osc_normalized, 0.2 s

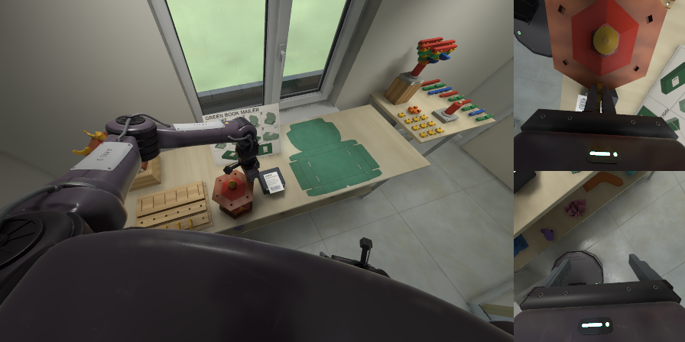R 230 -260 189, 34 0 -94, 0 -100 0, 110. L 479 131 190, 0 0 -100, 77 64 0, 7. Base. Camera 120 15 872, 51 11 -85, 22 -98 0

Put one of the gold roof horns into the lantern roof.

[0.000, 0.000, 0.000, 0.000, 0.000, 0.000, -1.00, 0.002, -0.001, -0.018, 0.000, 0.000, 0.000, 1.00, 0.000, 0.000, 0.000]
